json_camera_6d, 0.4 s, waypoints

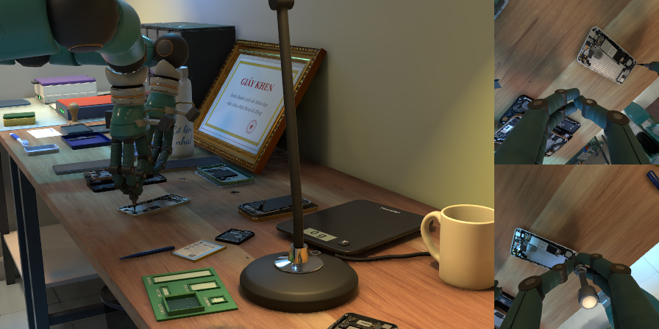R -200 36 1213, 3 97 25, -34 24 -91, 3, tips 0 -10 145, 12 8 146, -12 12 145. L -194 4 1367, -18 98 1, -34 -6 -94, 0, tips 0 4 144, 12 -4 146, -12 -5 146. Base. Camera 391, -2 -97 -25
{"right": {"position": [-0.200, 0.036, 1.213], "rotation": [0.942, 0.056, -0.332, -0.335, 0.242, -0.911], "gripper": 0.003, "thumb": [0.000, -0.010, 0.145], "index": [0.012, 0.008, 0.146], "middle": [-0.012, 0.012, 0.145]}, "left": {"position": [-0.194, 0.004, 1.367], "rotation": [0.924, 0.167, -0.344, -0.340, -0.055, -0.939], "gripper": 0.000, "thumb": [0.000, 0.004, 0.144], "index": [0.012, -0.004, 0.146], "middle": [-0.012, -0.005, 0.146]}, "base": [0.000, 0.000, 0.000]}

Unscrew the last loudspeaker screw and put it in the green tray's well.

{"right": {"position": [-0.198, 0.034, 1.212], "rotation": [0.942, 0.055, -0.331, -0.335, 0.242, -0.911], "gripper": 0.000, "thumb": [0.000, 0.003, 0.139], "index": [0.012, 0.003, 0.144], "middle": [-0.012, -0.004, 0.138]}, "left": {"position": [-0.193, 0.004, 1.367], "rotation": [0.924, 0.167, -0.344, -0.340, -0.055, -0.939], "gripper": 0.000, "thumb": [0.000, 0.003, 0.144], "index": [0.012, -0.002, 0.146], "middle": [-0.012, -0.004, 0.145]}, "base": [0.001, 0.000, 0.000]}
